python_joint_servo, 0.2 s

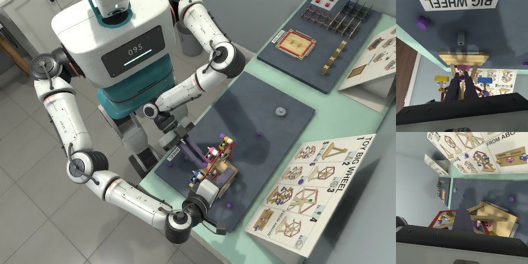R joints 74 14 -64 43 -58 83 8, 570 28 186, -22 84 -50, 12 -48 -87, 0. L joints 94 -7 -124 112 -143 101 -29, 466 -1 99, 86 13 -50, -25 95 -17, 15. Torso joints 361. Base. Camera 744 -178 972, -39 24 -89, 60 80 -5
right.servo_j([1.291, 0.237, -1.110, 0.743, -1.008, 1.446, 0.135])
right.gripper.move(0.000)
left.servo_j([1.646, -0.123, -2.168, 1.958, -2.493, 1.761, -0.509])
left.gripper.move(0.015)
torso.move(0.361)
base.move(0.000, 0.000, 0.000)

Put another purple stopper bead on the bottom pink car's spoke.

left.servo_j([1.646, -0.125, -2.176, 1.956, -2.502, 1.765, -0.504])
left.gripper.move(0.000)
